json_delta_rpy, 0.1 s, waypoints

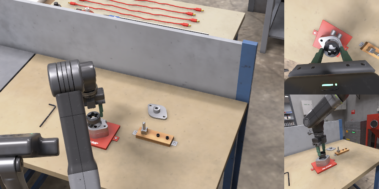R 542 250 111, 0 0 -100, 54 -84 0, 56. Base. Camera -618 -512 1443, 67 31 -67, 38 -92 -5

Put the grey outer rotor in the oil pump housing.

{"arm": {"position": {"x": 0.6, "y": 0.3, "z": -2.2}, "rotation": {"roll": 0.3, "pitch": 0.3, "yaw": 0.0}, "grip": 0.41}, "base": {"forward": 0.1, "left": 0.6, "turn_left": 0.0}}
